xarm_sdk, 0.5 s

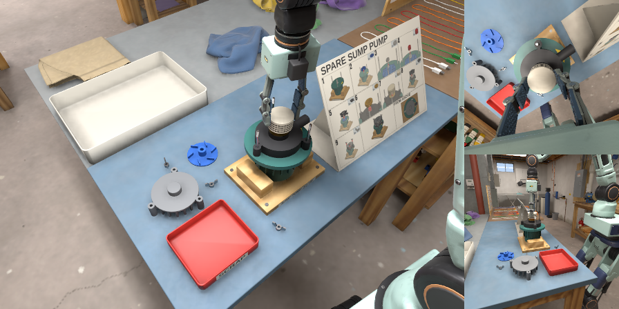R 488 -63 227, 1 0 -100, -22 -97 -1, 58. Base. Camera 65 292 724, 57 -30 -76, -50 -87 -3
arm.set_servo_cartesian([487.9, -62.6, 227.3, -179.6, -0.8, -13.0])
arm.set_gripper_position(358)
base.move(0.0, 0.0, 0.0)

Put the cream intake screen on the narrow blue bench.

arm.set_servo_cartesian([420.8, -63.0, 273.6, -180.0, -0.5, -13.0])
arm.set_gripper_position(307)
